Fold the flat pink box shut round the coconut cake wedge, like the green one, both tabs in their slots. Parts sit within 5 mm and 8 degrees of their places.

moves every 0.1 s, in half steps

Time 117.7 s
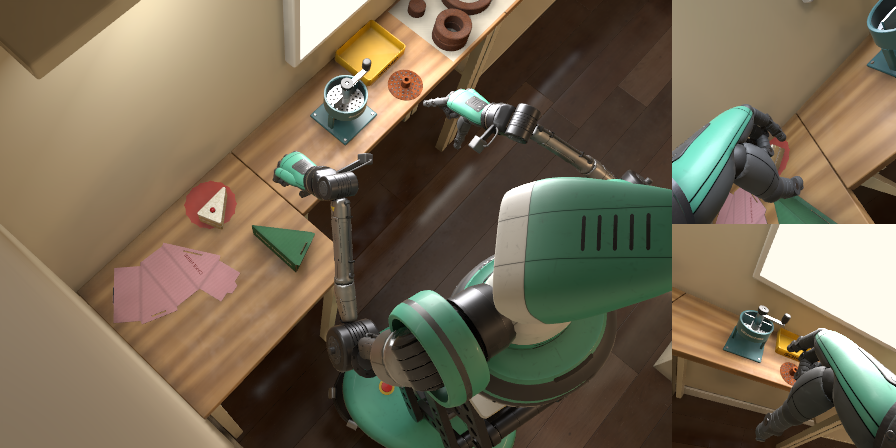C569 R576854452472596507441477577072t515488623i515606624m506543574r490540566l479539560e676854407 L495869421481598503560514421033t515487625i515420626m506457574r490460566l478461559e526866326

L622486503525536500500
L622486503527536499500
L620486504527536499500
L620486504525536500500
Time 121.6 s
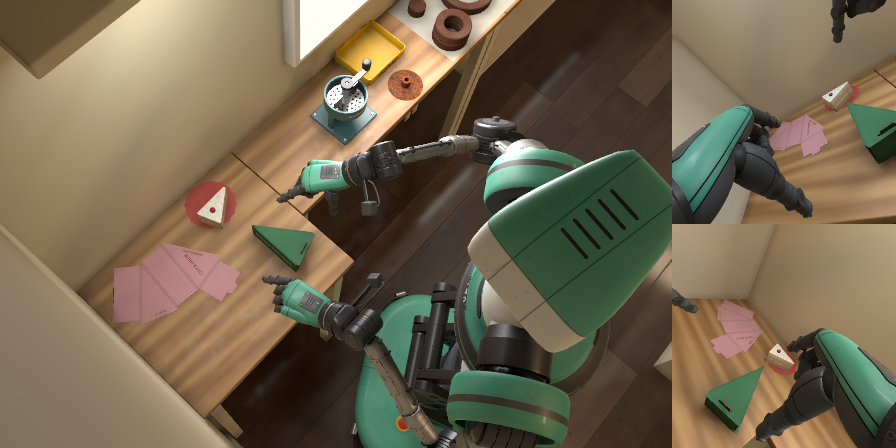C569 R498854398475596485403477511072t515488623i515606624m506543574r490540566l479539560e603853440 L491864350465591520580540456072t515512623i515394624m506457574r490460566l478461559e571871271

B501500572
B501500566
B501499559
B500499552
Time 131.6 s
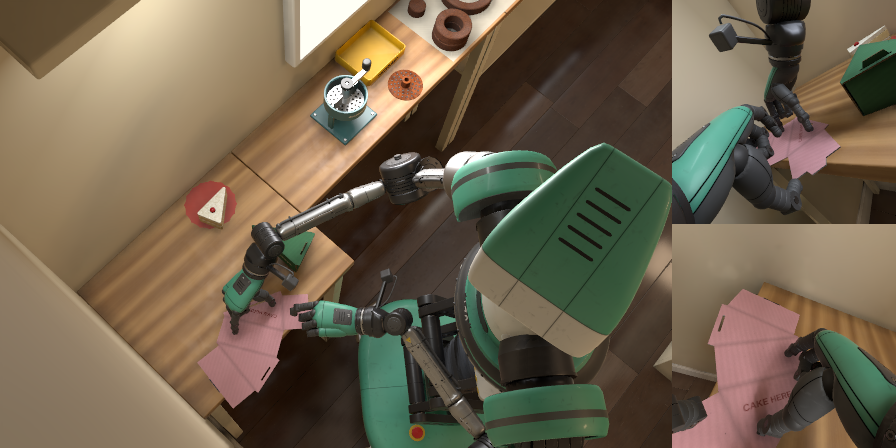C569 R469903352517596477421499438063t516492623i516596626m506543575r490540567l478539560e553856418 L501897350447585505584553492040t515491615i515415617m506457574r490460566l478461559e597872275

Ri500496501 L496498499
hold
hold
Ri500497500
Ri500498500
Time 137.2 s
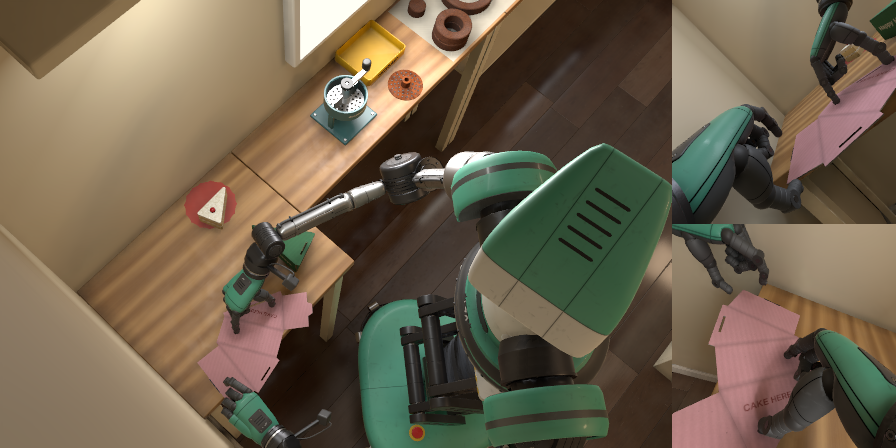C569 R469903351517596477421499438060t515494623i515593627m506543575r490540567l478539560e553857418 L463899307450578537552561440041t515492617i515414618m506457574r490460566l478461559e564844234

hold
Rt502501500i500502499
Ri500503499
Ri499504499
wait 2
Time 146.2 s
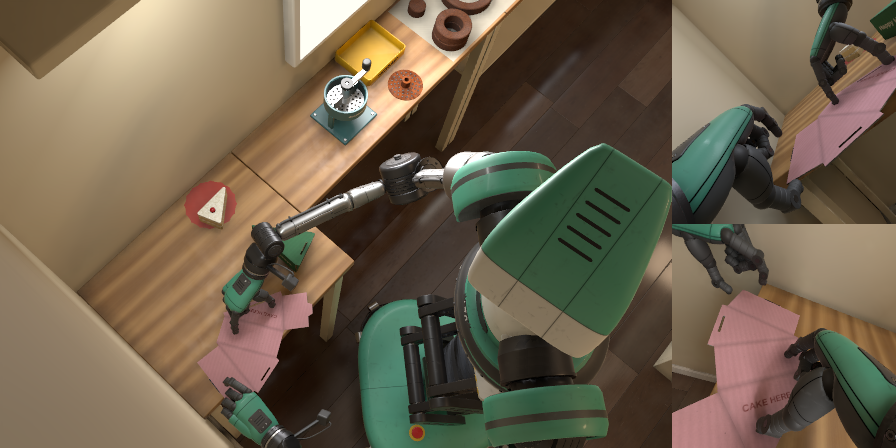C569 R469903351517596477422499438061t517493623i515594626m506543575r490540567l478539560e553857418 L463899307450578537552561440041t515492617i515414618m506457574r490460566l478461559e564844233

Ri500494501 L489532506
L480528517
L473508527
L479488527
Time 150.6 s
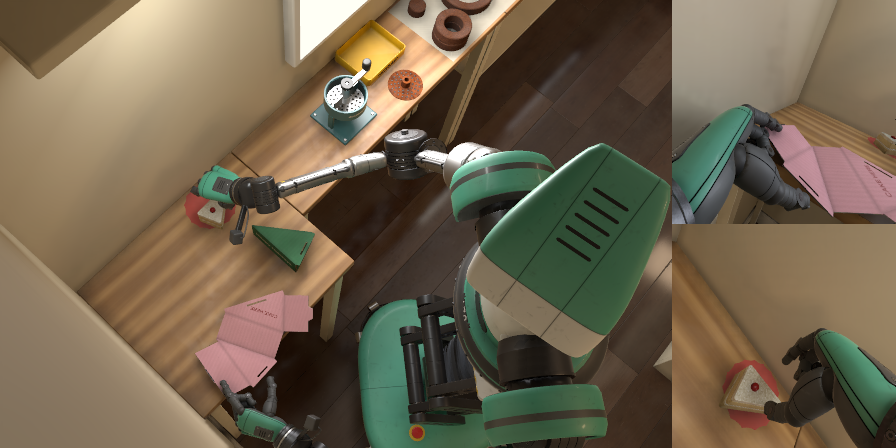C569 R446882415486597520408479534035t515512625i515581626m506543575r490540566l479539560e554850429 L467897314475543587595530512061t515505624i515401625m506457574r490460566l478461559e568851237

L455508517
L472504511
hold
hold
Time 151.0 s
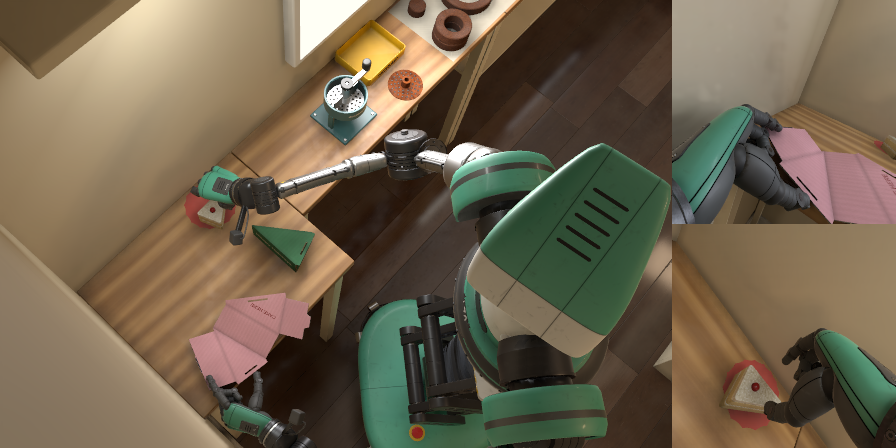C569 R446882415486597520408479534035t515512625i515581626m506543574r490540566l479539560e554850429 L461899316475544586595530512061t515505624i515401625m506457574r490460566l478461559e562850242

hold
hold
L500500500
L501502501
hold
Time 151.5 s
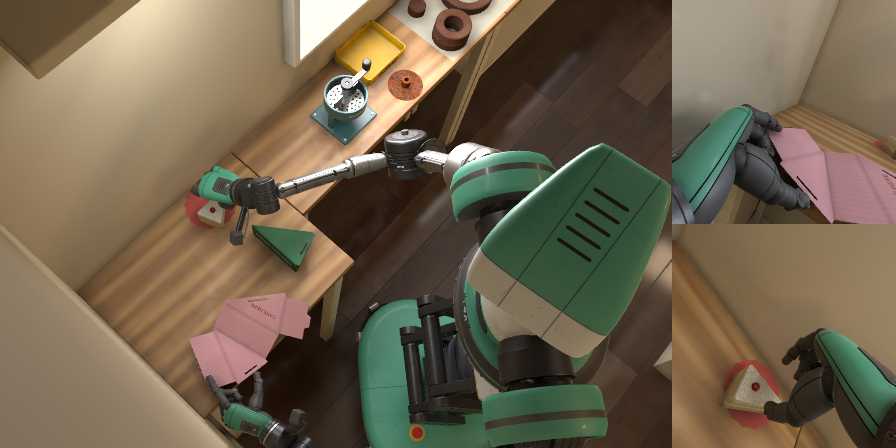C569 R446882415486597520408479534035t515512625i515581626m506543574r490540566l479539560e554850429 L461899316475544586594530513061t515505624i515401625m506457574r490460566l478461559e563850242

hold
hold
L507494499
R503500494500498500500t500497500i500503500 L513486499
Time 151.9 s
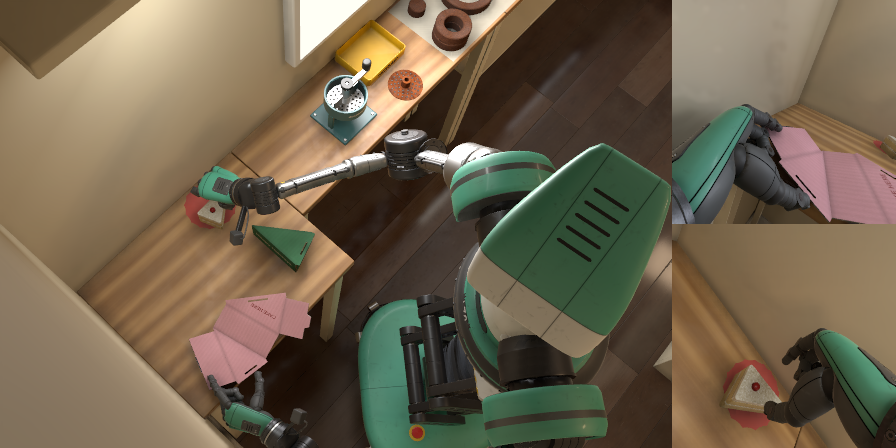C569 R446882415486597520408479534035t515512625i515581626m506543574r490540566l479539560e554850429 L462898316475544586594530512061t515505624i515401625m506457574r490460566l478461559e563851242

R516500462496486496500t500492500i500508500 L517480497
R531498426492472492500t500487500i500513500e510498510 L518476499
R538498408489464489500t500483500i500513500 L518474501
R540498407489462489500t500486499i500513499 L518474504
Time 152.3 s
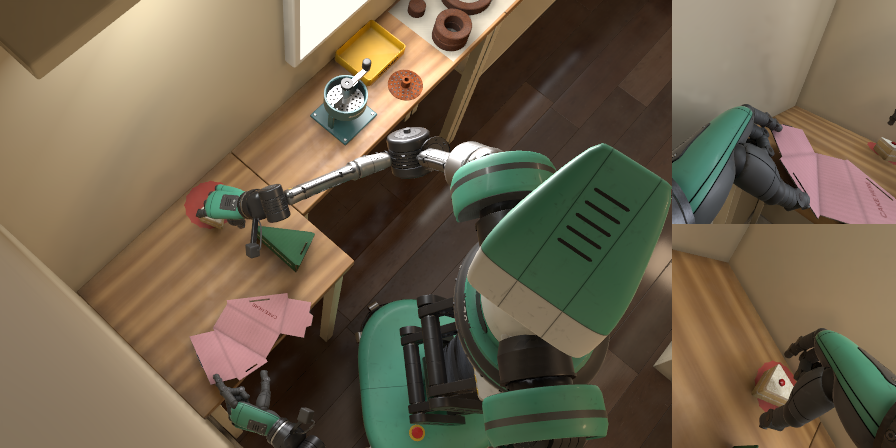C569 R452882400488599512402486517059t515496625i515597626m506543574r490540566l479539560e556850431 L466893316474544586594530513061t515505624i515401625m506457574r490460566l478461559e567850238

R538500405489462489500 L516476507
R538500405489462489500 L516474507
R538500405489462489500 L517474506
R538502405489462489500 L521474504
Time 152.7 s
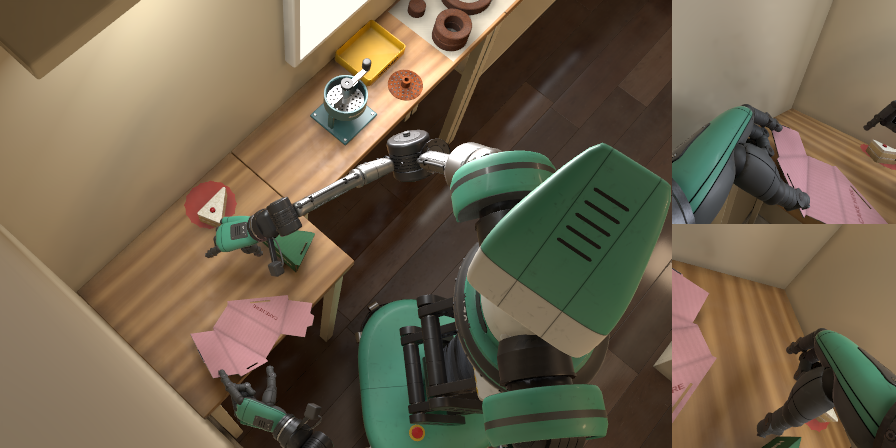C569 R460882380494600502401494490067t515491624i515602625m506543574r490540566l479539560e557852429 L469888317475544586595530513061t515505624i515401625m506457574r490460566l478461559e571850236

R534508415490466490500 L533478496
R530516425490474490500 L545484483
R525522438492482494500 L558492467
R520526449494488497500 L562502455
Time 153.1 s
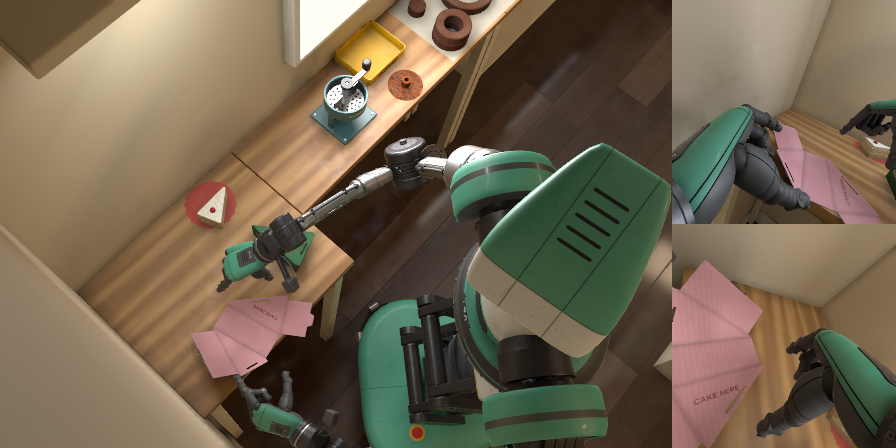C569 R466886365500600496404498474067t515491624i515602625m506543574r490540566l479539560e556854426 L479885313474544586594530513061t515505624i515401625m506457574r490460566l478461559e580850231

R518530456497490497500 L547514451
R516532459497492497500 L525522455
R516534459497492497500 L508518472
R516532462497492497500 L501506490
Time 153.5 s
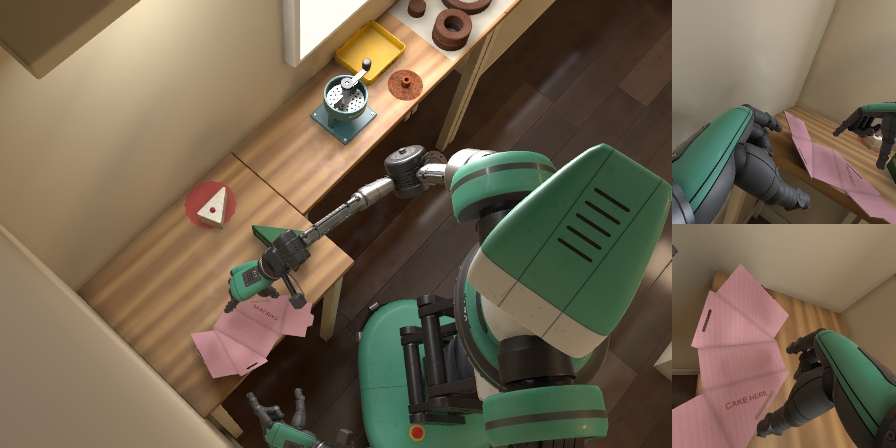C569 R470892356502600494405500468067t515491624i515602625m506543574r490540566l479539560e556856422 L484889305475544586594530513061t515505624i515401625m506457574r490460566l478461559e585846226

R510520476
hold
R500500500
hold
R500504500 L501502499500498500500
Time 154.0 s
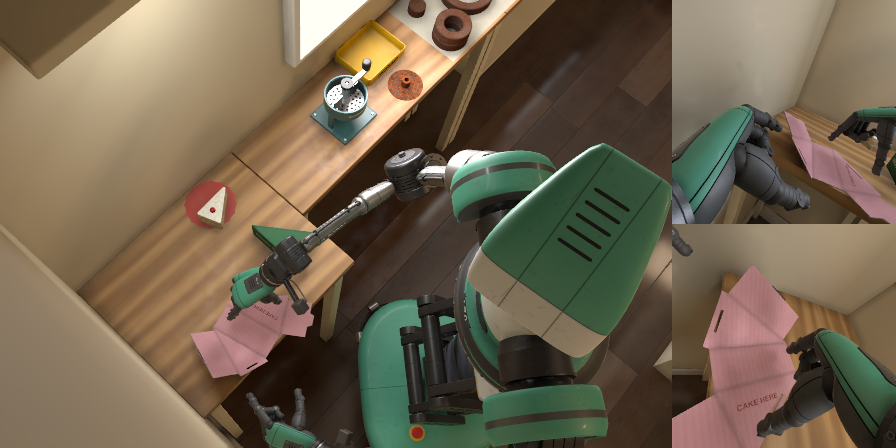C569 R471894354503600494406500466067t515491624i515602625m506543574r490540566l479539560e557857420 L484889305475544586594530513061t515505624i515401625m506457574r490460566l478461559e585846225

R497520500 L507510490501488501500
R494538500 L514520480501478501500
R494542500 L518528473500472500500
R497534500 L520528472500470500500
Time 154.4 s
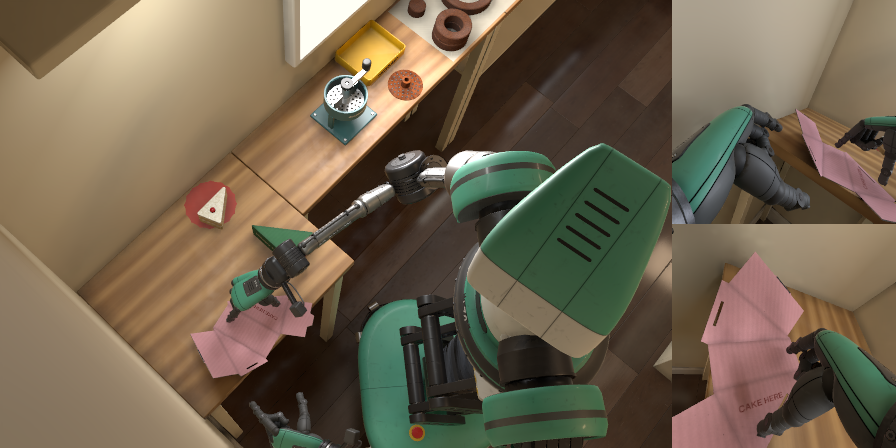C569 R470900354503600494406500466067t515491624i515602625m506543574r490540566l479539560e557858419 L486892302464543583592531524061t515505624i515401625m506457574r490460566l478461559e596853231

R497526500 L518530470500468500500
R500520500 L517528472500470500500
R500512500 L511518483500480500500
L504508493
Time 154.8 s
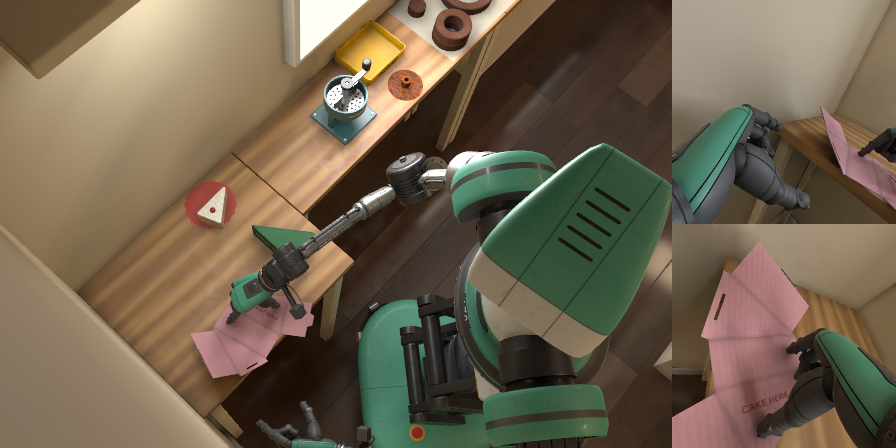C569 R469904354502600493406500466068t515490624i515602625m506543574r490540566l479539560e558859418 L489897296449543574586531541061t515505624i515401625m506457574r490460566l478461559e610862244

hold
Rt500501501
hold
Rt501502501
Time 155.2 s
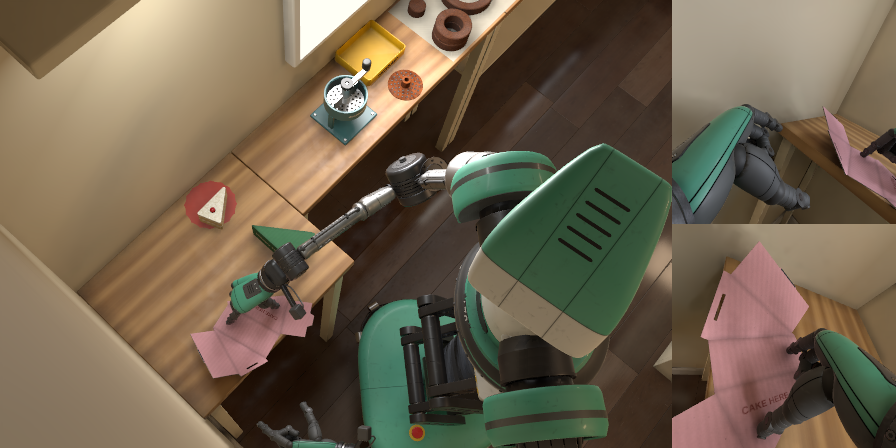C569 R469904354502600493406500466068t515490624i515602625m506543574r490540566l479539560e557859418 L489897296448543574585531542061t515505624i515401625m506457574r490460566l478461559e611862245

hold
Rt501502501 L497500503
hold
hold
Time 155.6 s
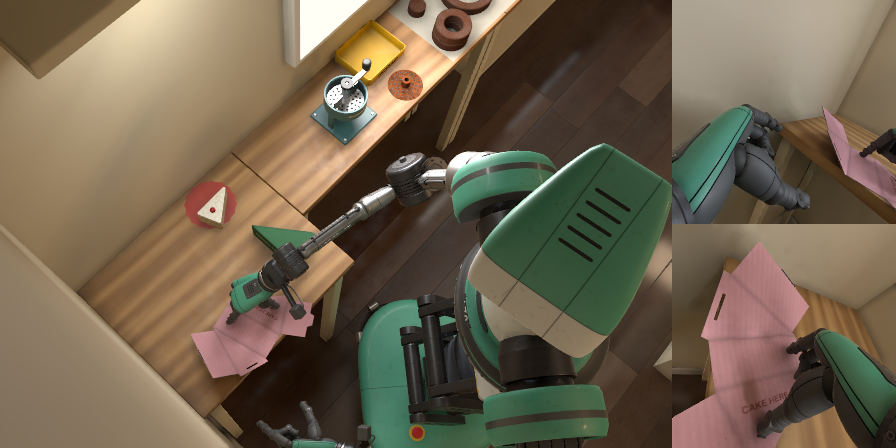C569 R469904354502600493406500466068t515490624i515602625m506543574r490540566l479539560e557859418 L489897296448543574585531542061t515505624i515401625m506457574r490460566l478461559e610862245

hold
R500508500500498500500
R497508497500494500500t501502501
R494508494500490500500
R494508492500488500500t500503501i501501500
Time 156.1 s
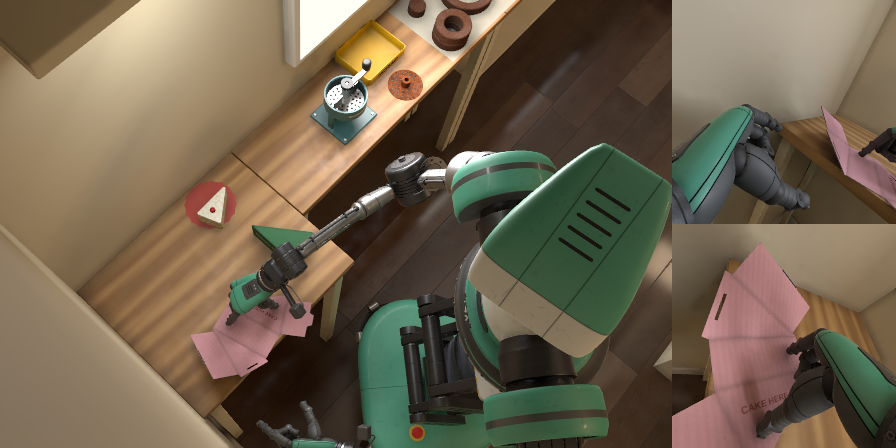C569 R469904353502600494407500463068t516490624i514602625m506543574r490540566l479539560e557858418 L489897296448543574585531542061t515505624i515401625m506457574r490460566l478461559e610862245

R493508490500486500500
R492508486500482500500t500504501i501501500
R492508486500480500500
R492508486500480500500i502502500
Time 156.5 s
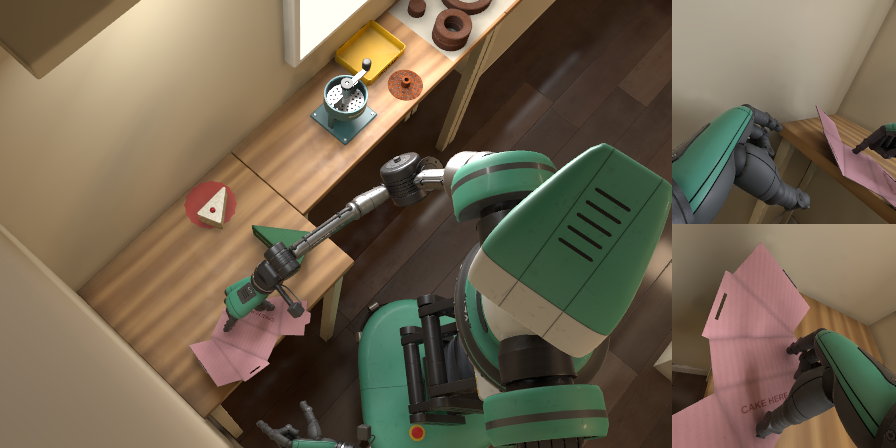C569 R467904351503600494412500453068t516490624i514602625m506543574r490540566l479539560e553857417 L489897296448543574585531542061t515505624i515401625m506457574r490460566l478461559e610862245

R492508486500482500500
R492508486500482500500t499504501
R493508484500480500500
R493508484500480500500t499505501
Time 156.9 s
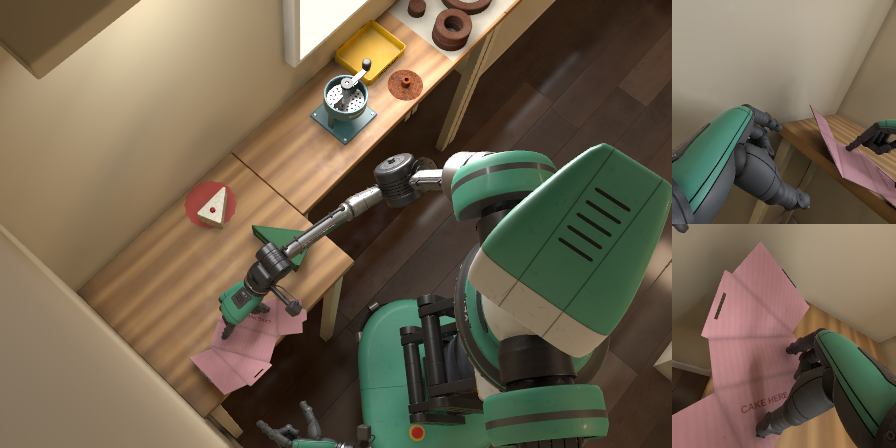C569 R465904348504600495419500442068t516490624i515602625m506543574r490540566l479539560e550855416 L489897296448543574585531542061t515505624i515401625m506457574r490460566l478461559e610862245

R494508483499480499500
R493508484499480499500t499505501
R494508483500480500500
R496508484500480500500i500502499
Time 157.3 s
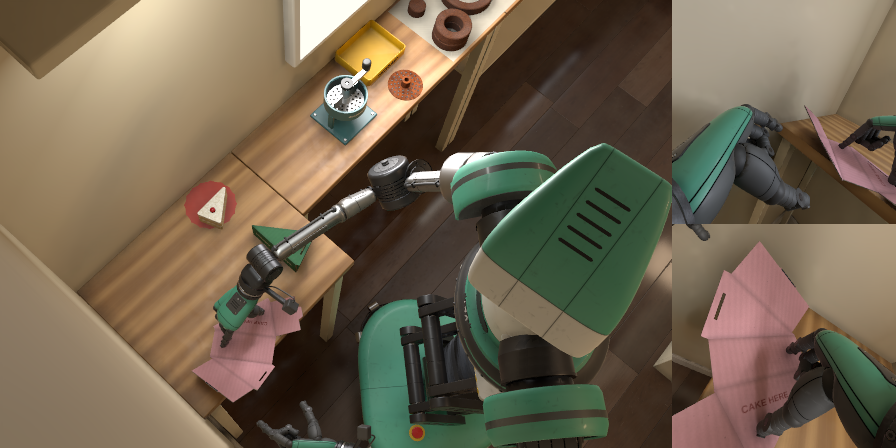C569 R464904345505600495427500431067t515491624i516602625m506543574r490540566l479539560e546853413 L489897296448543574585531542061t515505624i515401625m506457574r490460566l478461559e610862245

R497508483500480500500t499505501
R496508484500482500500
R497508486500484500500
R499508487500484500500t500506501
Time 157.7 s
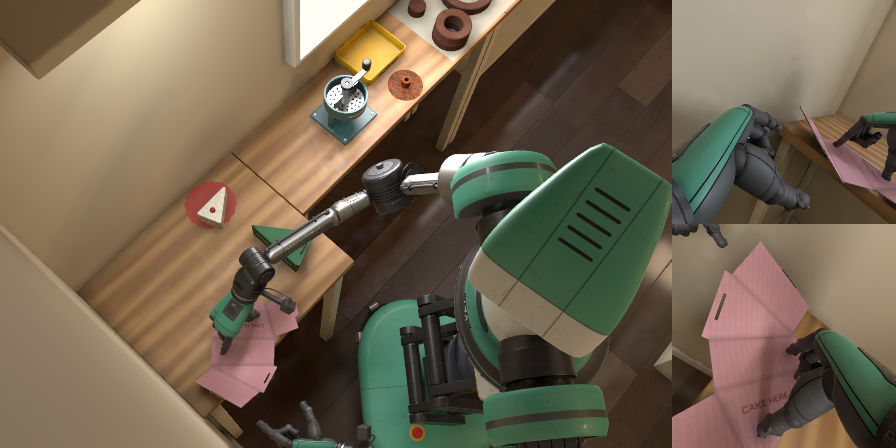C569 R463904342505600496436500423067t514490624i515601625m506543574r490540566l479539560e543852411 L489897296448543574585531542061t515505624i515401625m506457574r490460566l478461559e610862245

R499508490500488500500
R500508494499492499500t500507501
Rt500506501i501503499
R501510499t501505501
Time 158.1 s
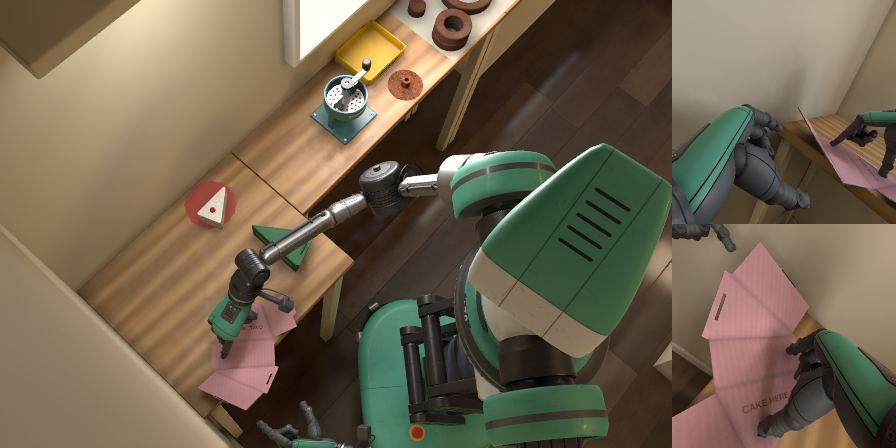C569 R462904341505600496441500419067t514491623i515602625m506543574r490540566l479539560e542851409 L489897296448543574585531542061t515505624i515401625m506457574r490460566l478461559e610862245

R501510499500498500500
hold
Rt500505501
Ri501503498 L494500500
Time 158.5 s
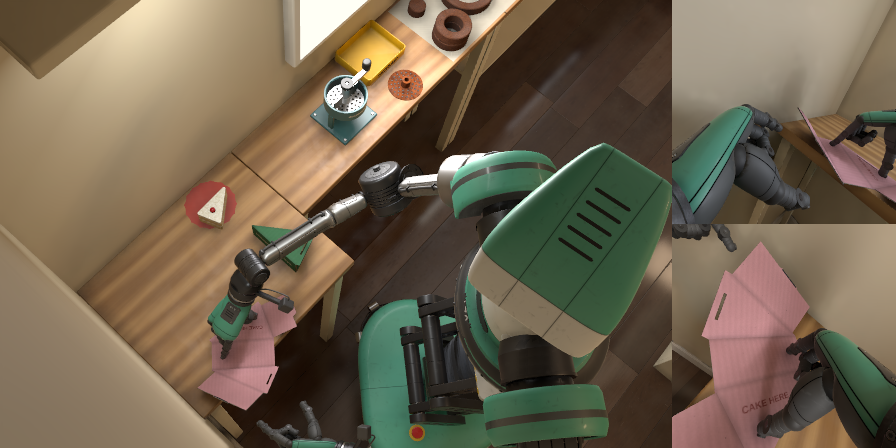C569 R462904341505600496441500419067t515491623i515602625m506543574r490540566l479539560e542851409 L489897296448543574585531542061t515505624i515401625m506457574r490460566l478461559e610862245

L475502508
R503504500t500509503i500499500 L452502517
R501480501500502500500t500513502i500493500 L438504523
R500450508500504500500t500515501i500489500 L436504521499498499500
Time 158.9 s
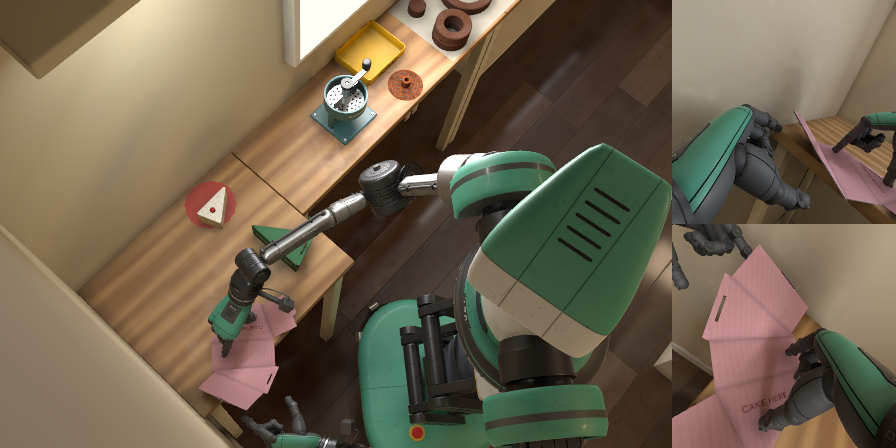C569 R462901341505600496440500420055t515500625i515596626m506543574r490540566l479539560e542851410 L479898300448543574586531542061t515505624i515401625m506457574r490460566l478461559e603865247

R496420521500512503500t500509499e496482535 L442502521
R494408537501522504500t500506499i500491500 L449502523
R492412551503530506500t500504500i500492501l500500499 L456502521
R487426564504534507500t501518499i501479499m500500497r500500497l500500498 L462502518
